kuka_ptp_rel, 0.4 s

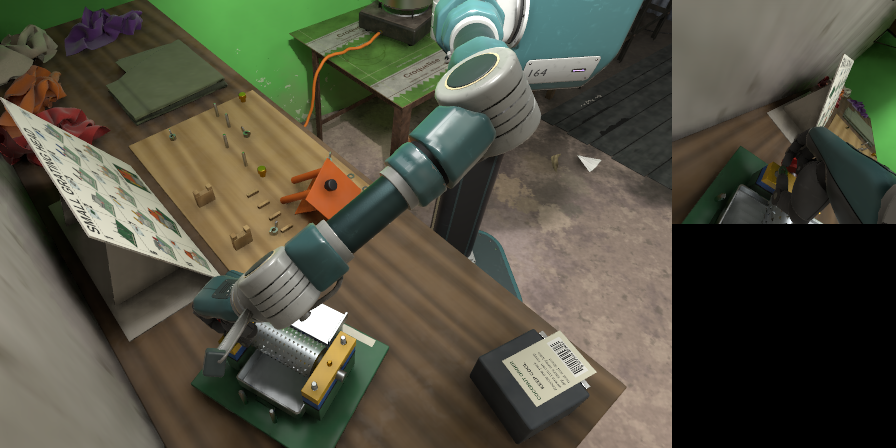R joints 102 8 122 63 21 55 -96, 501 -584 913, -1 -1 -100, -57 -82 1, 4, tips 17 33 106, 19 59 108, 7 45 62, -10 43 56, -22 42 51. Torso joints 668. Base. Camera 837 -439 1556, -64 4 -77, 8 100 -2

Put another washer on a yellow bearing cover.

PTP_REL {A1 -0.98, A2 0.18, A3 0.33, A4 -0.38, A5 0.30, A6 -0.45, A7 0.45}
GRIP(0.0)
